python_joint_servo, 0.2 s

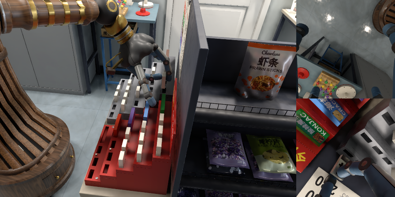R joints 32 85 -99 91 52 -59 -29, 894 -72 218, 60 12 -79, -19 98 0, 195, tips 0 -142 158, -10 0 160, 0 140 160, -31 0 184. L joints -9 100 80 117 -104 -94 -20, 426 614 403, 0 0 -100, 0 -100 0, 195, tips 0 110 179, 110 0 179, 0 -110 179, -110 0 179. Torso joints 382. Camera 1040 -727 665, -21 75 -62, 96 29 4
right.servo_j([0.550, 1.485, -1.730, 1.587, 0.911, -1.025, -0.508])
right.gripper.move(0.195)
right.move_thumb(0.000, -0.142, 0.158)
right.move_index(-0.010, 0.000, 0.160)
right.move_middle(0.000, 0.140, 0.160)
right.move_ring(-0.031, 0.000, 0.184)
left.servo_j([-0.156, 1.751, 1.388, 2.045, -1.812, -1.649, -0.344])
left.gripper.move(0.195)
left.move_thumb(0.000, 0.110, 0.179)
left.move_index(0.110, 0.000, 0.179)
left.move_middle(0.000, -0.110, 0.179)
left.move_ring(-0.110, 0.000, 0.179)
torso.move(0.382)

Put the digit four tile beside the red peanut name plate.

right.servo_j([0.598, 1.519, -1.712, 1.652, 0.942, -1.049, -0.510])
right.move_index(-0.012, -0.001, 0.158)
right.move_middle(0.000, 0.140, 0.161)
right.move_ring(-0.026, 0.001, 0.183)
left.servo_j([-0.157, 1.752, 1.387, 2.045, -1.813, -1.650, -0.344])
torso.move(0.381)
